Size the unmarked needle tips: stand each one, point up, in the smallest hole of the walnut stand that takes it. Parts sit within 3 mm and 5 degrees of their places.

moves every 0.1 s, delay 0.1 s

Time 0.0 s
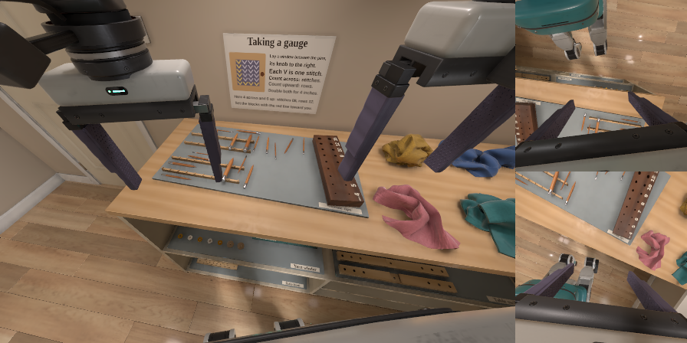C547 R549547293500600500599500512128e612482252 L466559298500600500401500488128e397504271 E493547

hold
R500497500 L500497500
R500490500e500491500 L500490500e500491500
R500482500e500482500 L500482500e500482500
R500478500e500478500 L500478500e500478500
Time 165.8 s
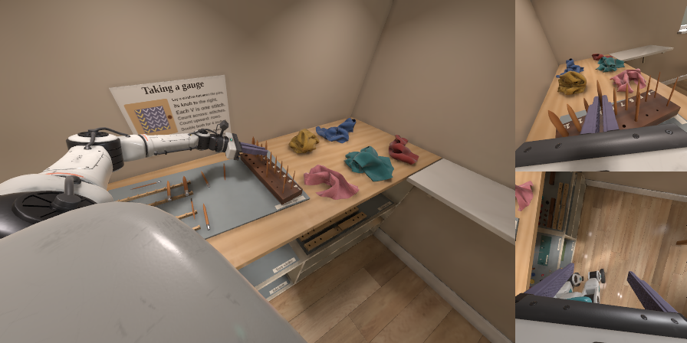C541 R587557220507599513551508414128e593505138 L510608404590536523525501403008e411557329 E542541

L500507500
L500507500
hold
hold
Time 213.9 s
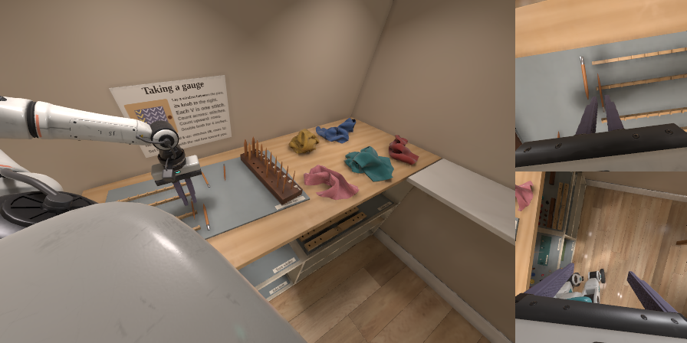C541 R587557220507599513551508414128e593505138 L440624348500600501409500459018e388523305 E542541

L500500500
hold
L500502500
L500512500
L500522500
L499522501
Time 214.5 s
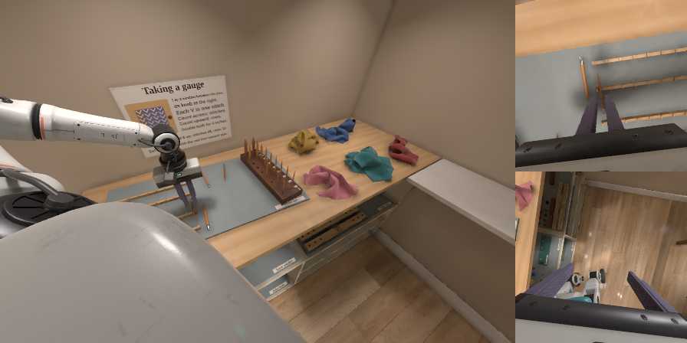C541 R587557220507599513551508414128e593505138 L440627348500600501409500459018e388524306 E542541

L500517500
L500510500
L500505500
hold
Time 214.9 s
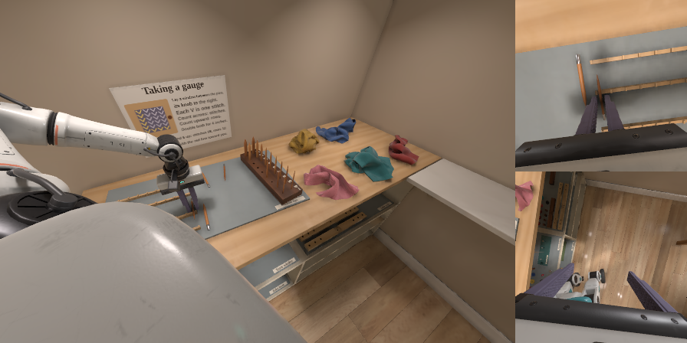C541 R587557220507599513551508414128e593505138 L440634348500600500409500459018e389526309 E542541

L500501500
L500500500500500500482
hold
hold
hold
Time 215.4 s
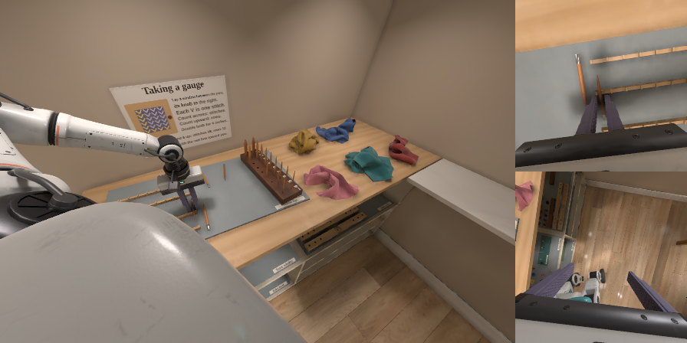C541 R587557220507599513551508414128e593505138 L440634348500600500409500459018e389527309 E542541

hold
hold
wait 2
L500495500
L501488500
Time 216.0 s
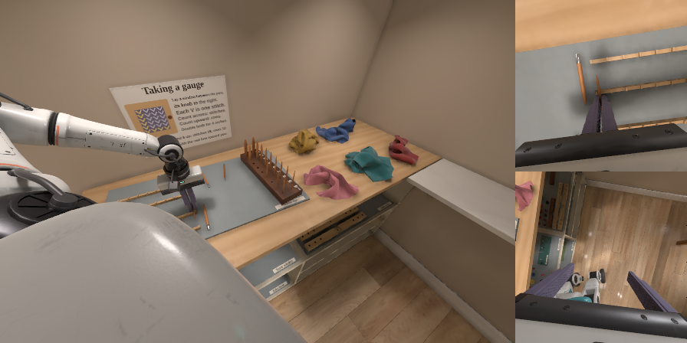C541 R587557220507599513551508414128e593505138 L440634348500600501409500459005e389527309 E542541

L505482501497497496500
L509478503493493491500
L514475505492491488500
L518476506491491487500
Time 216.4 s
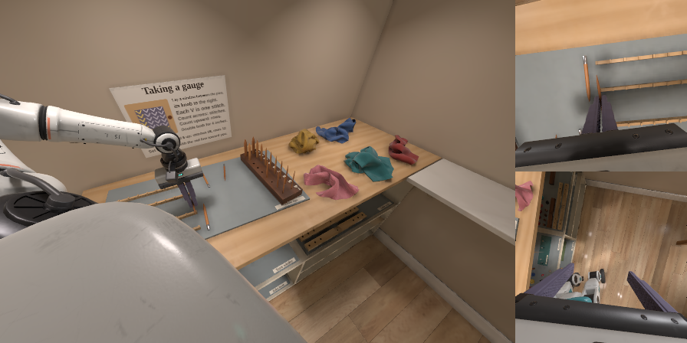C541 R587557220507599513551508414128e593505138 L442627349506600496411504455005e388525307 E542541

L522477508491491487500
L525479508491491488500
L527480509492491488500
L530481511492491488500
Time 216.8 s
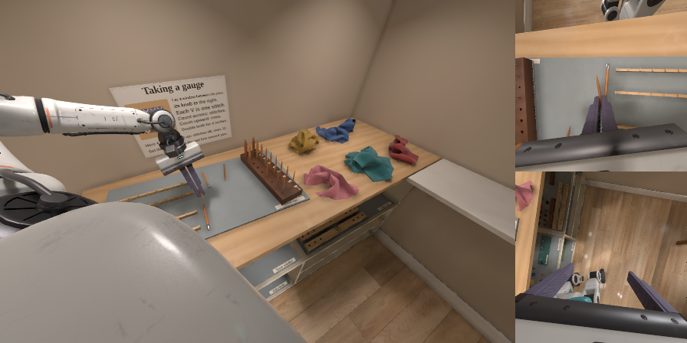C541 R587557220507599513551508414128e593505138 L451616352526595485420513441005e388527307 E542541

L532482511491491487500
L534483511491491487500
L535484513492490488500
L536486513492490488500
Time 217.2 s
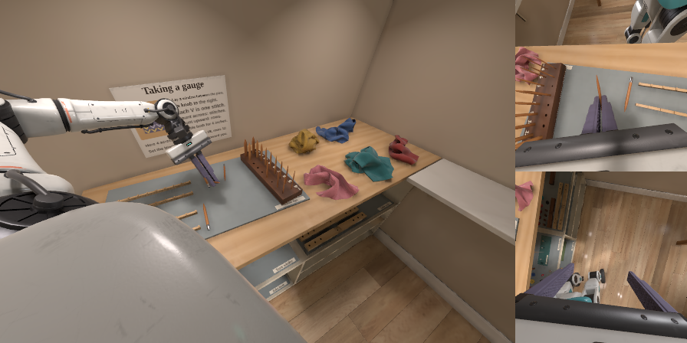C541 R587557220507599513551508414128e593505138 L465608357546586478432518429005e391532313 E542541

L537488513492491487500
L537489513492491487500
L537490513492490488500
L536492513492490488500
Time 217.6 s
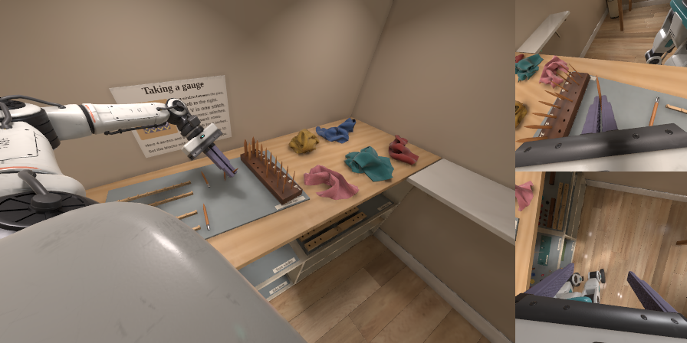C541 R587557220507599513551508414128e593505138 L481602362564572476447520418005e396537319 E542541

L535494513492491487500
L534497513492491487500
L532499512491490488500
L530500511491490488500
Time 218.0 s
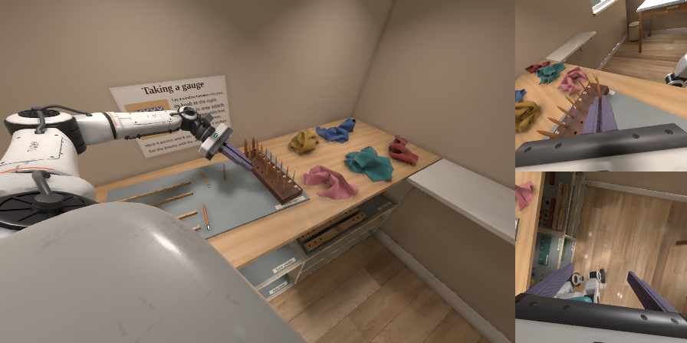C541 R587557220507599513551508414128e593505138 L497600368580556477462517409005e401543324 E542541

L528501510492491487500
L525503509492491487500
L522507508492490488500
L519509507492490488500e509512505
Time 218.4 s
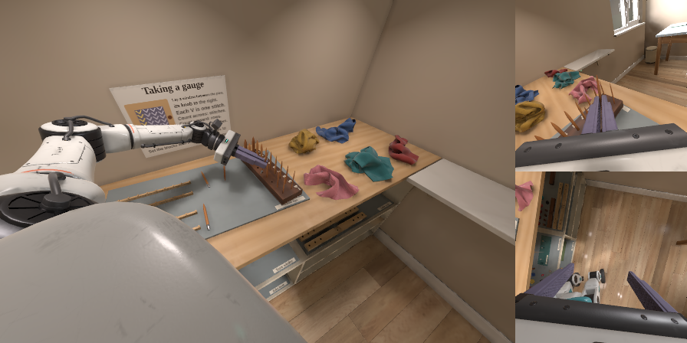C541 R587557220507599513551508414128e593505138 L510600372592536483478510403005e406550327 E542541

L514511505492491489500e508513503
L510512505494493490500
L506512502496496494500
L503509501
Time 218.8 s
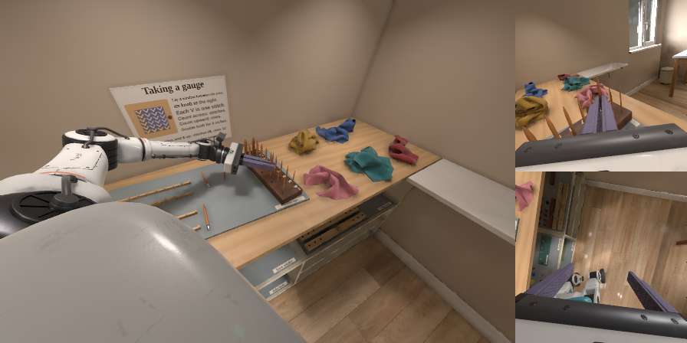C541 R587557220507599513551508414128e593505138 L516605375598519492492501400005e410556328 E542541

L501507500
L500505499
L499503500
hold
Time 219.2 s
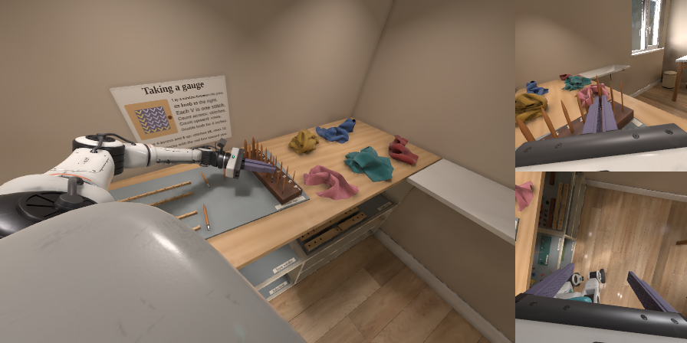C541 R587557220507599513551508414128e593505138 L517608375598517493493500400005e411559328 E542541

L500500500
hold
L500500500
L501504500501499500500
L501508500501499501500
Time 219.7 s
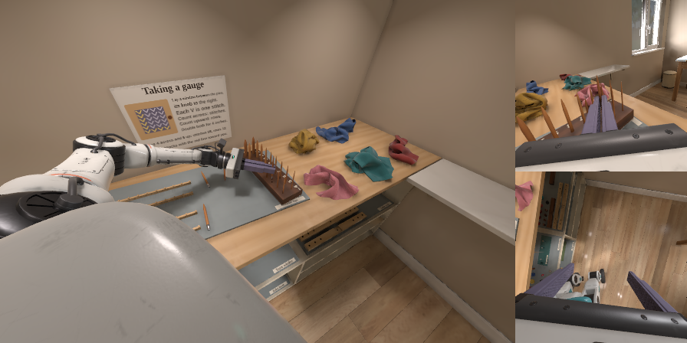C541 R587557220507599513551508414128e593505138 L517609375598517493493500400005e411559328 E542541

L501507500
L500506500
L500507500
L500508500
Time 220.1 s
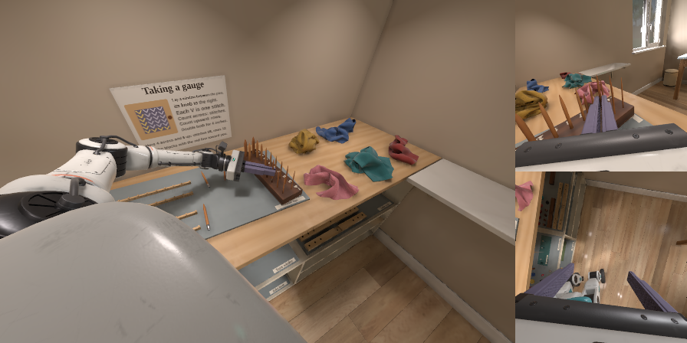C541 R587557220507599513551508414128e593505138 L517612375598518494494501400005e412560328 E542541

hold
hold
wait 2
L500500500
L500504500
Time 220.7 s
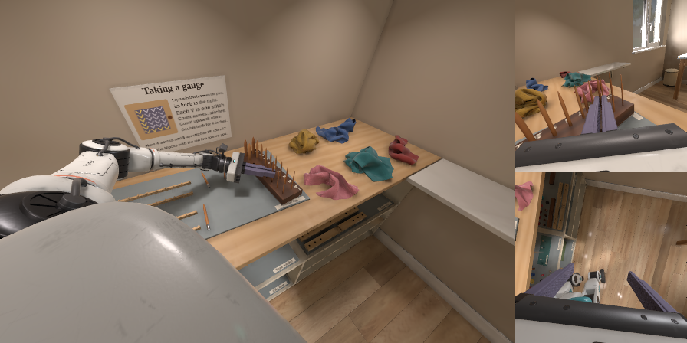C541 R587557220507599513551508414128e593505138 L517614375598518494494501400005e413562328 E542541

L500510500
L500513500
L500510500
L500505500500500500511
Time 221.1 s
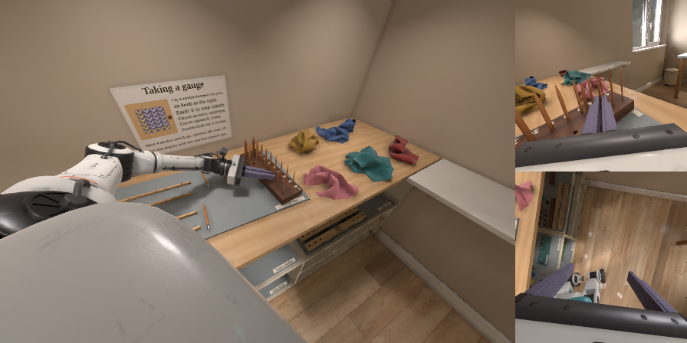C541 R587557220507599513551508414128e593505138 L517618375598518494494500400005e414564328 E542541

hold
hold
hold
hold
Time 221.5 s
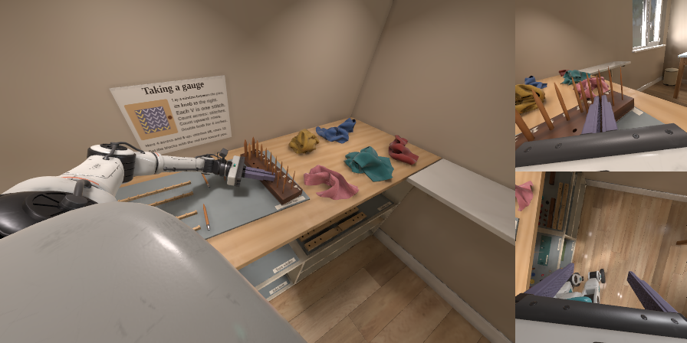C541 R587557220507599513551508414128e593505138 L517619375598518494494500400011e415565328 E542541

hold
hold
hold
hold
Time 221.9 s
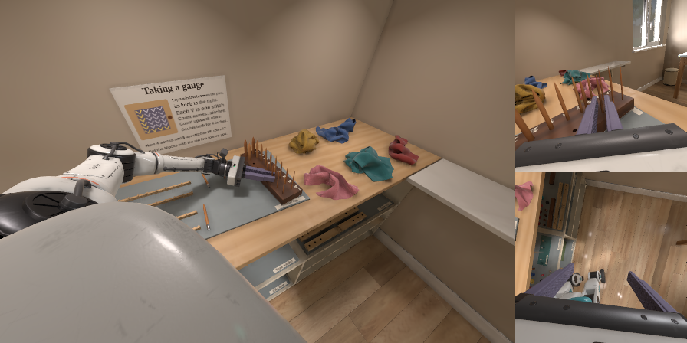C541 R587557220507599513551508414128e593505138 L517618375598518494494500400016e415565329 E542541

L494499500
L487498501
L480497502
L478496502
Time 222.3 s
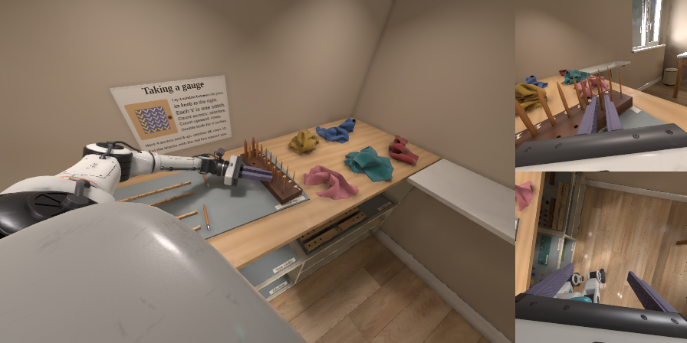C541 R587557220507599513551508414128e593505138 L515618375598518494494500400016e413564328 E542541

L484496501498500502500
L492496500495500504500
L495496499492499507500
L493496499488498510506
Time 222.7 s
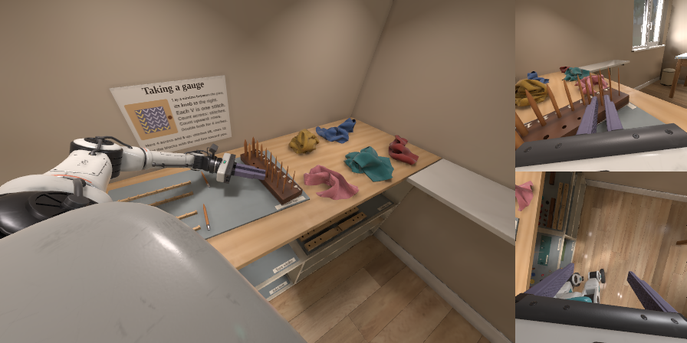C541 R587557220507599513551508414128e593505138 L507616376597522493494495400016e410560327 E542541

L490496498486497512500
L489496498486497511500
L488497497486497510500
L487497497486497510500
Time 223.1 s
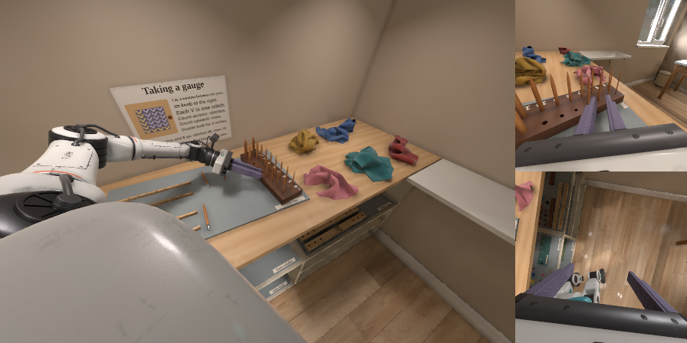C541 R587557220507599513551508414128e593505138 L503614375593536491501474403022e406552326 E542541

L486497496486497510500
L486498495485496510500
L485498494485495510500
L484498494486495509500
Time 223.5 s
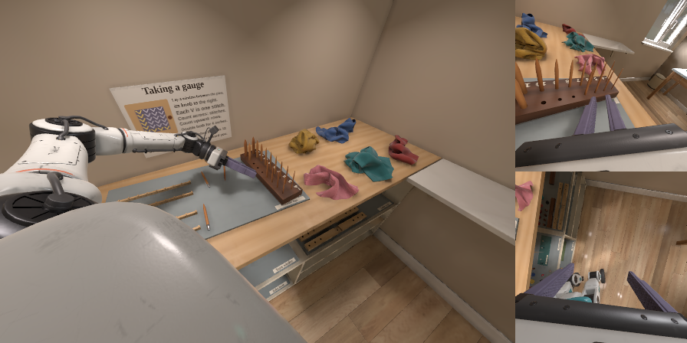C541 R587557220507599513551508414128e593505138 L497613373587548487512455412022e403548325 E542541

L483499494486495509500
L483500493485495509500
L483500493485494509500
L482500493486494509500
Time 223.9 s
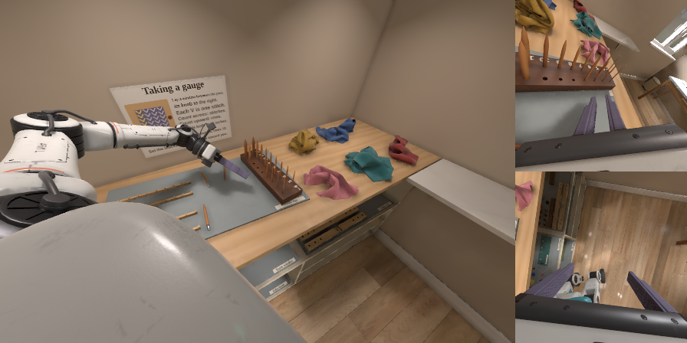C541 R587557220507599513551508414128e593505138 L489613370581556483526439425022e400544323 E542541

L482500493487494509500
L482501492486493509500
L482501492486492509500
L482502492487493509500
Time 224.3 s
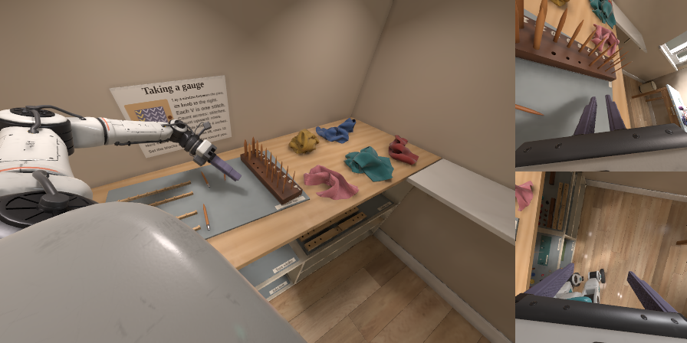C541 R587557220507599513551508414128e593505138 L481613367575563479543430443022e398541321 E542541

L481502491487493509500
L481503492487492509500
L482503491487492510500
L482503491488492510500
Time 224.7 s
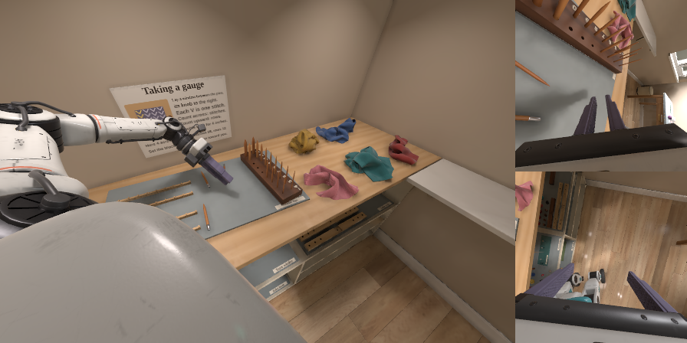C541 R587557220507599513551508414128e593505138 L473614363568568474558428464022e396539319 E542541

L483503492488492510500
L483504491488492510500
L483504492489492511500
L484504491489492511500
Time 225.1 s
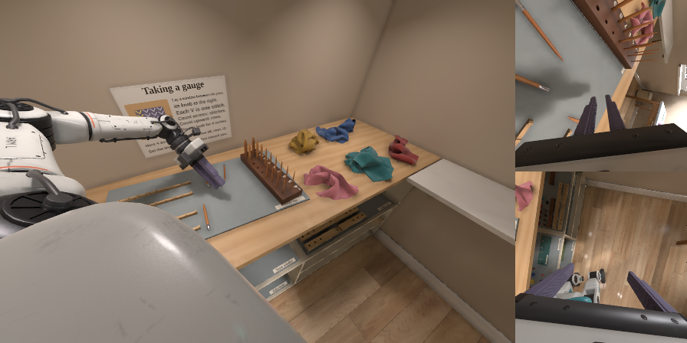C541 R587557220507599513551508414128e593505138 L465616359561573469573433485022e395537318 E542541

L486504491488492511500
L486505491488493512500
L487505492489493512500
L487505492490493512500
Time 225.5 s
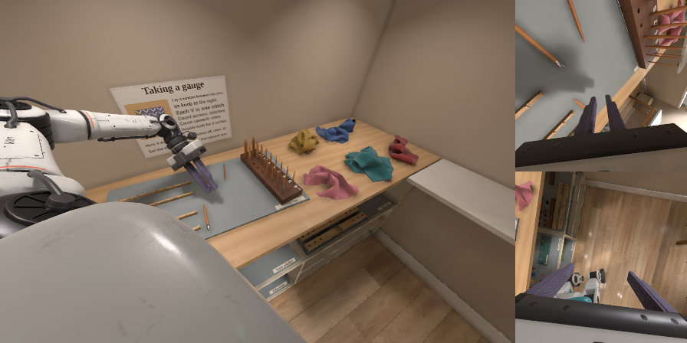C541 R587557220507599513551508414128e593505138 L459618355552577463584446505022e395536318 E542541

L488505492490493512500
L489506493489493513500
L491506493489493513500
L493506493489494513500
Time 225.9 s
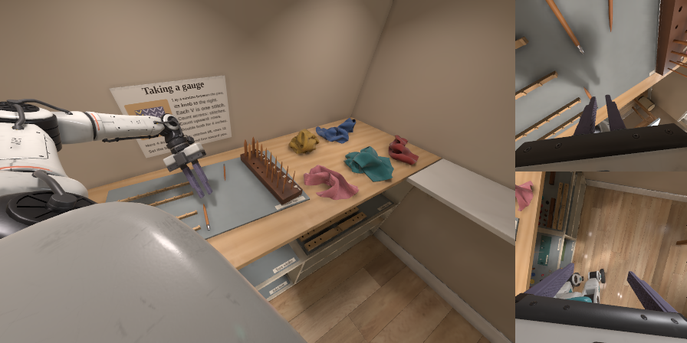C541 R587557220507599513551508414128e593505138 L454620352541579455591465522022e396538319 E542541

L493506493489494513500
L495506494490495513500
L496506495490495513500
L498506495490496512500
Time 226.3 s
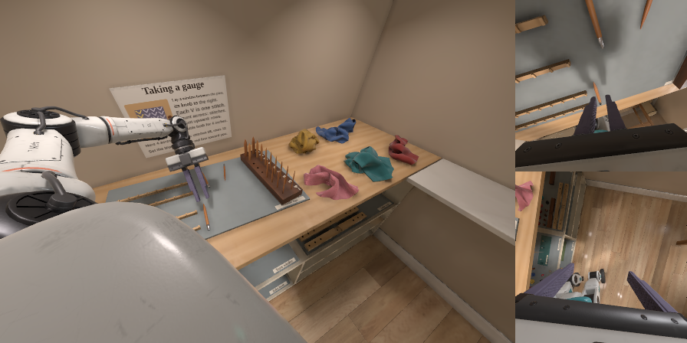C541 R587557220507599513551508414128e593505138 L451623349530579446593488534022e399543322 E542541

L499506495494498508500
L500505497
L500503497
L501503497
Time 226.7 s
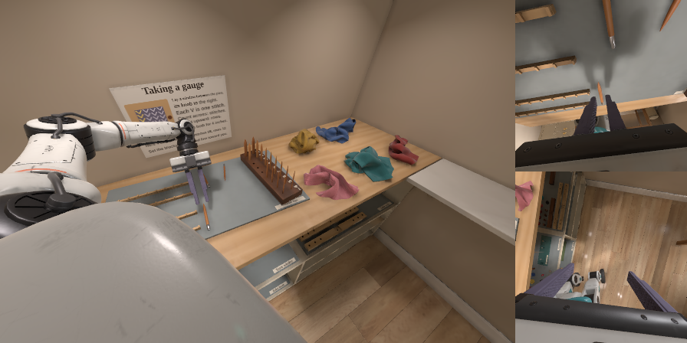C541 R587557220507599513551508414128e593505138 L451625348524577441593500538022e403547325 E542541

hold
hold
hold
L502509493
L504517487499500500500
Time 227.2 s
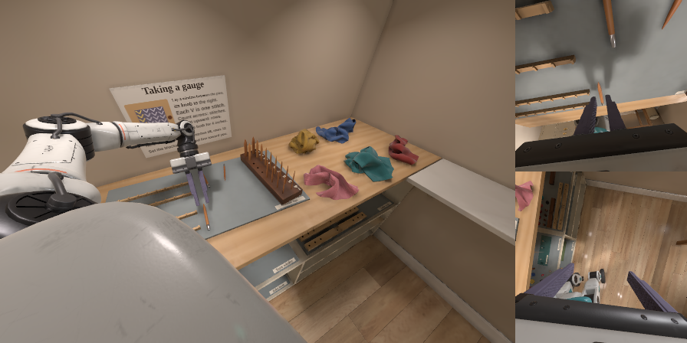C541 R587557220507599513551508414128e593505138 L451626347524577441593500538022e403547325 E542541

L505517486
L504513490
L502508494
L502504497
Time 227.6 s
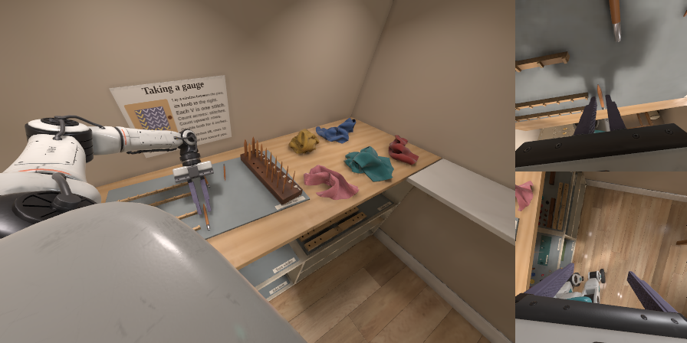C541 R587557220507599513551508414128e593505138 L453632342524576440593500538022e402547324 E542541

hold
L500501499
L500501500500500500478
hold
hold
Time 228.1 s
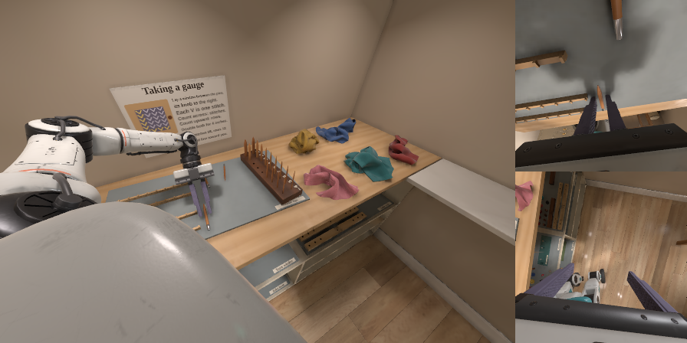C541 R587557220507599513551508414128e593505138 L453633341524576440593500538022e402547324 E542541

hold
hold
hold
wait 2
L500495500
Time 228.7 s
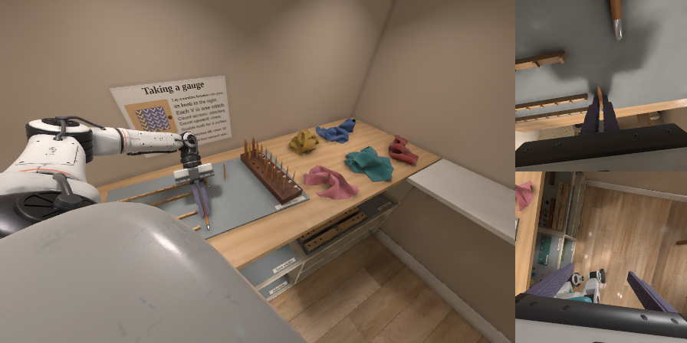C541 R587557220507599513551508414128e593505138 L453633341524576440593500538009e402547324 E542541

L500489501501501500500
L502481504507503499500
L505477507512506498500
L508475511515508497500
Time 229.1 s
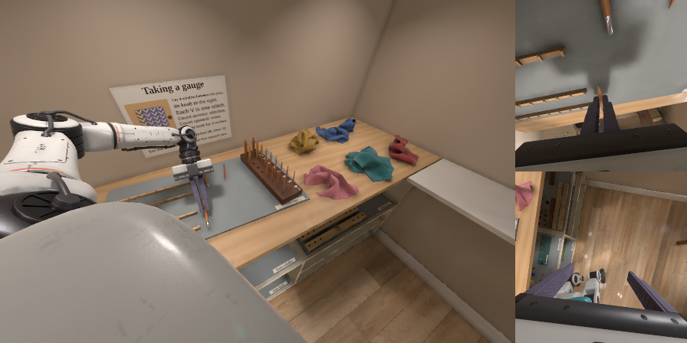C541 R587557220507599513551508414128e593505138 L454627342523580445594497534009e400544323 E542541

L510476515516509497500
L511477518516508497500
L513477520516508497500
L515479523516508497500
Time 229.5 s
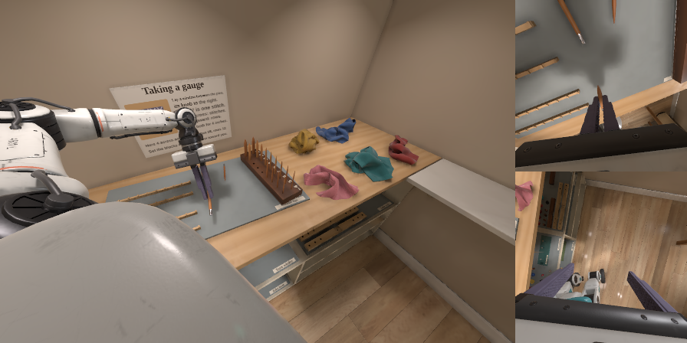C541 R587557220507599513551508414128e593505138 L458617349520591463597486520009e396538319 E542541

L516480525516509497500
L518481526516509497500
L519482528517508497500
L519484530517508497500
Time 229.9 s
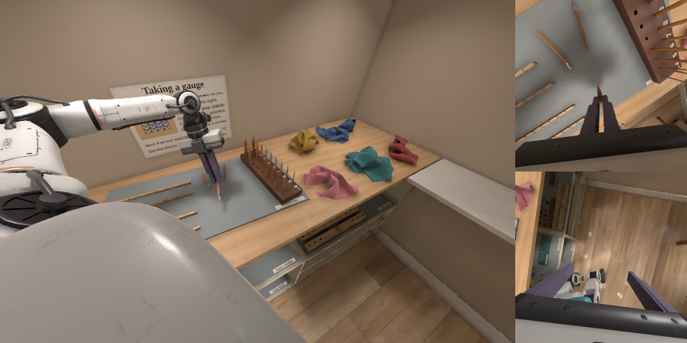C541 R587557220507599513551508414128e593505138 L466608360521597484598479502009e397537320 E542541

L520485530517508498500
L521486531517508498500
L521488531517509497500
L520490531517509497500
